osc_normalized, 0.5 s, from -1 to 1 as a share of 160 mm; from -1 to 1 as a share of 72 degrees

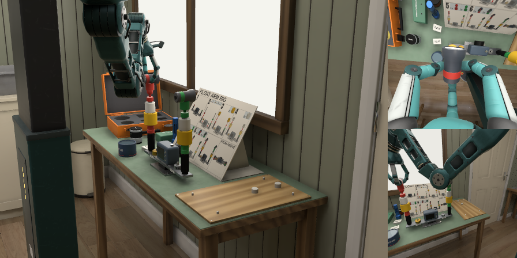R 373 414 326, 13 0 -99, -40 -91 -5, 33, tips 0 -25 151, 23 13 151, -21 12 150. Base. Camera -346 -1297 635, 46 85 -27, 88 -48 0

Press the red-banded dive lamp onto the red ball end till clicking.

[-0.002, -0.002, -0.094, 0.000, 0.000, 0.000, 0.75, 0.006, 0.002, -0.008, 0.000, -0.006, 0.000, 0.000, 0.006, 0.006, 0.000, 0.000, 0.000]
